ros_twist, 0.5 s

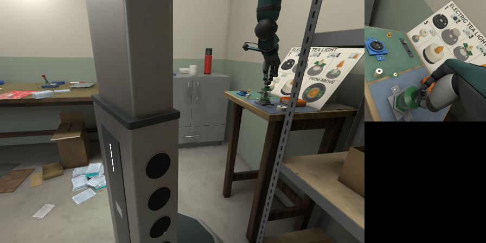R 566 2 909, 0 0 -100, 100 -3 0, 6, tips 15 31 124, 16 60 125, 6 44 72. Base. Camera -270 -431 1034, 58 73 -36, 79 -61 2

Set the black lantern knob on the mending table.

twist: {linear: {x: 0.000, y: 0.002, z: 0.007}, angular: {x: 0.00, y: 0.00, z: 0.00}}
gripper: {position: 0.000}
thumb: {thumb_x: 0.000, thumb_y: 0.002, thumb_z: -0.001}
index: {index_x: 0.000, index_y: 0.000, index_z: 0.000}
middle: {middle_x: 0.000, middle_y: 0.001, middle_z: -0.011}
cmd_vel: {linear: {x: 0.000, y: 0.000}, angular: {z: 0.000}}
